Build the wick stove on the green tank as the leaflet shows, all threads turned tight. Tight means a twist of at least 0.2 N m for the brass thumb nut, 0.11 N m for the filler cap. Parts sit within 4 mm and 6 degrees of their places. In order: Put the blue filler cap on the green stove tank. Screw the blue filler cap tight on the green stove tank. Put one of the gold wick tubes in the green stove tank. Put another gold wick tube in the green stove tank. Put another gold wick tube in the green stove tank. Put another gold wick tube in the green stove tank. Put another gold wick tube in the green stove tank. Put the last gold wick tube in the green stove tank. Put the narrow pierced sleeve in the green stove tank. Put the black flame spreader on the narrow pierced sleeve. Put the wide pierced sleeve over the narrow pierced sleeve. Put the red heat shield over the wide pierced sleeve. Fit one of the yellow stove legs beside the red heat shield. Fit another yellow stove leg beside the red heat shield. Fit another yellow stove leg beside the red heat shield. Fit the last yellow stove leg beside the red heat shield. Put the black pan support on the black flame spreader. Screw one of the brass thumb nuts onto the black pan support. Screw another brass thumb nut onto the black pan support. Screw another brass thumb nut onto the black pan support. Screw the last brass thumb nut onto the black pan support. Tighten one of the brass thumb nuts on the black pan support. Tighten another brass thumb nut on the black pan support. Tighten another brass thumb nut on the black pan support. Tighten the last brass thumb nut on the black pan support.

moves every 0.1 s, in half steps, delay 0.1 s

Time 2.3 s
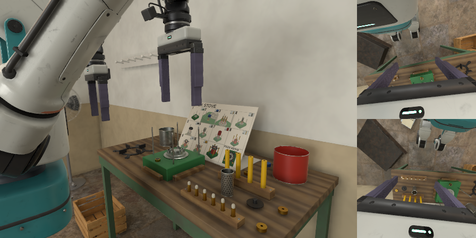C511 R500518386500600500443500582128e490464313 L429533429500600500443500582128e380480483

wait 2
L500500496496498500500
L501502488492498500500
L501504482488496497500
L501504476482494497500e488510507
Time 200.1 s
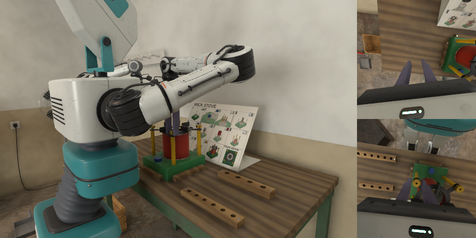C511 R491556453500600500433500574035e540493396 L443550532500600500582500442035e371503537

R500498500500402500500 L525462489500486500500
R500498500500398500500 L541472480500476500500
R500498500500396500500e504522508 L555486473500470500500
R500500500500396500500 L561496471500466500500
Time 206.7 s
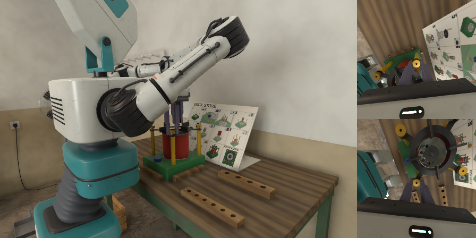C511 R491555453500600500598500518024e532476391 L496556505500600500592500540024e425493530

R502500500500604500500e472466491 L500500504500608500500e502514504
R500500500500604500500 L502500504500608500500
R500500500500604500500 L502500504502608500500
R500500500500604500500 L502500504500608500500e504510502
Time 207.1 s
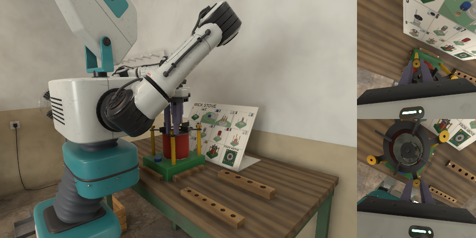C511 R491555453500600500582500443024e526468389 L496556505500600499592500460024e426497531

R502500500500604500500 L502500502500608500500
R502500500500604500500e456462494 L502500502502606498500
R502500500500604500500 L502500502500594498500
R502500500500602500500 L502500502500576500500
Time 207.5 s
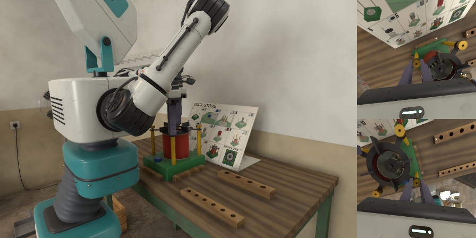C511 R491556453500600500516500401024e518461388 L496556506500600500533500406024e426500532

R502500500500590500500e478486499 L504500500500548500500
R502500500500574500500 L504500500500520500500
R502500500500546500500
hold
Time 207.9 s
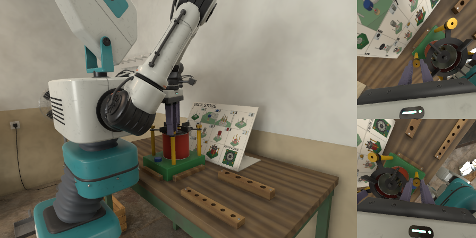C511 R491556453500600500450500413024e511456388 L496556506499600500495500400024e427502532

hold
R502500498500500500510 L502500500500498498510
hold
hold
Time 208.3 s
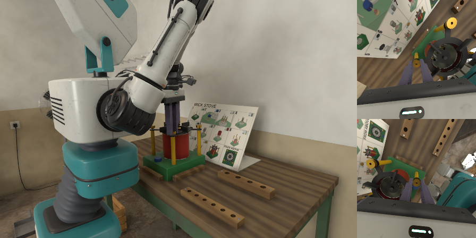C511 R491556453500600500444500417024e510456388 L496556506500600500495500400024e427502532

hold
L502500500500500500500
R498500502
hold
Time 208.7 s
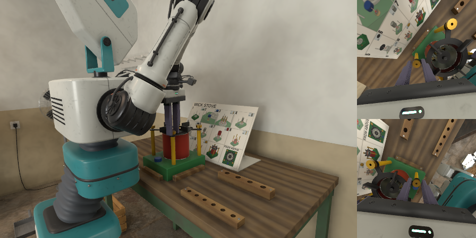C511 R492556453500600500444500417034e510456387 L496556506500600500496500400034e427502532

R500500500500482500500 L500500500500480500500e498490498
R500500500500456500500 L500500500500452500500
R500500500500430500500 L500500500500424500500
R500500500500410500500 L500500500500404500500e496488498
